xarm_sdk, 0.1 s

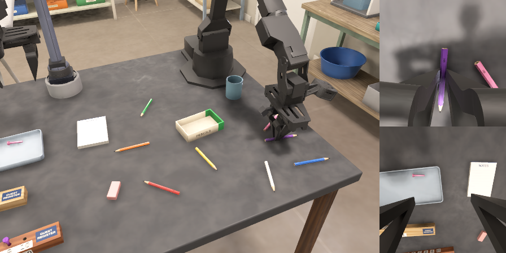R 235 -61 180, -3 3 -100, -3 100 3, 66. L 430 491 12, -1 1 -100, -99 12 1, 6. Camera 904 111 513, -74 24 -63, 32 95 -2
right.set_servo_cartesian([235.2, -61.0, 179.8, 178.4, -1.8, -178.3])
right.set_gripper_position(850)
left.set_servo_cartesian([430.5, 491.3, 12.2, 179.5, 0.5, -97.1])
left.set_gripper_position(73)

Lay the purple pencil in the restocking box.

right.set_servo_cartesian([235.2, -60.9, 179.7, 178.3, -1.8, -178.3])
left.set_servo_cartesian([426.5, 490.7, 16.8, 178.6, 0.4, -96.5])
left.set_gripper_position(0)
